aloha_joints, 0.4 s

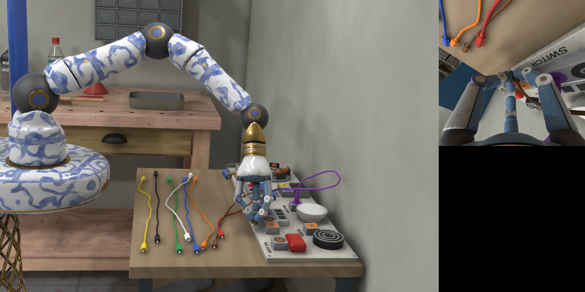R joints -32 60 -40 81 7 44 -21, 629 -41 45, 10 -46 -88, 91 41 -11, 5, tips 0 -8 144, 11 5 146, -10 3 145. Torso joints 530. Base. Camera 665 -1264 562, -10 96 -27, 99 13 6
[-0.557, 1.049, -0.691, 1.417, 0.131, 0.773, -0.369, 0.03, 0.000, -0.008, 0.144, 0.011, 0.005, 0.146, -0.010, 0.003, 0.145, 0.530, 0.000, 0.000, 0.000]

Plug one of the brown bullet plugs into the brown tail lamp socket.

[-0.564, 1.024, -0.697, 1.437, 0.124, 0.778, -0.374, 0.05, 0.000, 0.005, 0.136, -0.013, -0.008, 0.128, 0.014, -0.002, 0.130, 0.530, 0.000, 0.000, 0.000]
